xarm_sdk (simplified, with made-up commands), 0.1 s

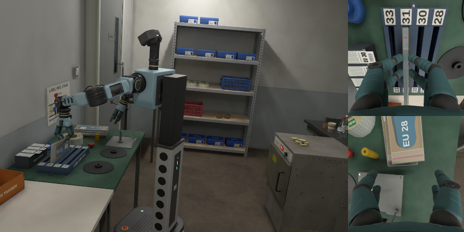R 390 -89 942, 29 26 -92, 40 -91 -14, 112, tips 19 -66 131, 19 66 131, -19 67 131, -19 -66 131. L 381 428 942, 0 -1 -100, -94 -33 0, 6, tips 18 11 131, 19 -12 131, -19 -11 131, -19 11 130. Base. Camera -783 1649 1533, 36 -90 -25, -92 -39 8
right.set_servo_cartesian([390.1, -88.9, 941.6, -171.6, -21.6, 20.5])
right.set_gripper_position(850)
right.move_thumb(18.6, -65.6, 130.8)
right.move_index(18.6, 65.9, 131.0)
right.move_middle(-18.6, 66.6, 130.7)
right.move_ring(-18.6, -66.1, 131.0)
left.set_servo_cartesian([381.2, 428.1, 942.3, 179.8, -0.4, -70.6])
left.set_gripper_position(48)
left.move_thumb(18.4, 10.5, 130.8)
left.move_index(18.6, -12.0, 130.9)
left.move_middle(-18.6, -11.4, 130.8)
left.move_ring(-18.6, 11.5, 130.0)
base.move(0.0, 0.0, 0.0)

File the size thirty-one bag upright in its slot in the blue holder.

right.set_servo_cartesian([389.0, -89.6, 941.9, -171.6, -21.7, 20.5])
right.move_thumb(18.6, -65.7, 130.7)
right.move_index(18.6, 66.5, 130.9)
right.move_middle(-18.6, 66.5, 130.7)
right.move_ring(-18.6, -66.7, 130.9)
left.set_servo_cartesian([382.9, 420.6, 954.1, 180.3, -3.7, -70.4])
left.set_gripper_position(0)
left.move_thumb(18.4, -0.5, 126.1)
left.move_index(18.6, 6.0, 123.3)
left.move_middle(-18.6, 4.8, 123.7)
left.move_ring(-18.6, -2.6, 124.1)
base.move(0.0, 0.1, 0.0)
